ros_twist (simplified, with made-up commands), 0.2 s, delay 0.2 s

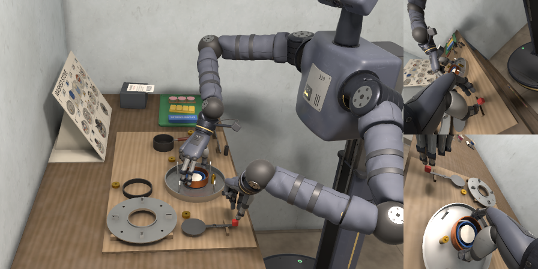R 476 -33 908, 0 0 -100, 74 67 0, 81, tips 15 1 124, 24 96 125, 6 96 125, -10 42 56, -22 41 51. L 412 203 937, 17 -3 -98, 14 99 -1, 28, tips 15 -25 125, 24 -68 125, 6 -67 125, -10 -40 66, -21 -39 59. Base. Camera 798 1145 1732, -24 -84 -48, -97 24 5

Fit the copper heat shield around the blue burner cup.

right_twist: {linear: {x: 0.001, y: -0.001, z: -0.025}, angular: {x: 0.00, y: 0.00, z: 0.00}}
right_gripper: {position: 0.066}
right_thumb: {thumb_x: 0.000, thumb_y: 0.000, thumb_z: 0.000}
right_index: {index_x: 0.000, index_y: 0.000, index_z: 0.000}
right_middle: {middle_x: 0.000, middle_y: 0.000, middle_z: 0.000}
right_ring: {ring_x: 0.000, ring_y: 0.000, ring_z: 0.000}
right_little: {little_x: 0.000, little_y: 0.000, little_z: 0.000}
left_twist: {linear: {x: 0.000, y: 0.000, z: 0.000}, angular: {x: 0.00, y: 0.00, z: 0.00}}
left_gripper: {position: 0.027}
left_thumb: {thumb_x: 0.000, thumb_y: 0.000, thumb_z: 0.000}
left_index: {index_x: 0.000, index_y: 0.000, index_z: 0.000}
left_middle: {middle_x: 0.000, middle_y: 0.000, middle_z: 0.000}
left_ring: {ring_x: 0.000, ring_y: 0.000, ring_z: 0.000}
left_little: {little_x: 0.000, little_y: 0.000, little_z: 0.000}
cmd_vel: {linear: {x: 0.000, y: 0.000}, angular: {z: 0.00}}
